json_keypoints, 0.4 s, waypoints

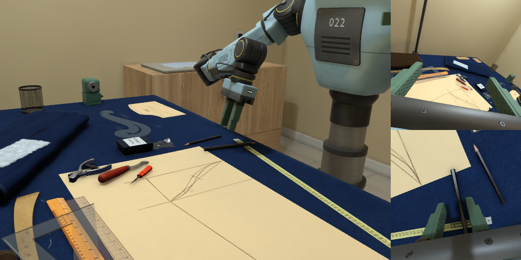R 304 -169 76, 27 -4 -96, -15 -99 0, 35. L 366 316 360, 77 -63 -7, -62 -77 14, 110. Camera 879 607 364, -49 -82 -31, -86 51 2
{"right": {"points": [271.6, -164.0, 191.2, 308.3, -141.6, 75.9, 300.3, -196.0, 75.9]}, "left": {"points": [273.3, 391.7, 367.8, 325.4, 265.5, 368.9, 406.2, 365.7, 350.2]}}

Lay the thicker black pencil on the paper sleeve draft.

{"right": {"points": [247.2, -164.0, 129.5, 292.2, -142.7, 16.9, 284.2, -197.2, 16.9]}, "left": {"points": [273.4, 391.5, 367.7, 325.5, 265.4, 368.8, 406.2, 365.6, 350.1]}}
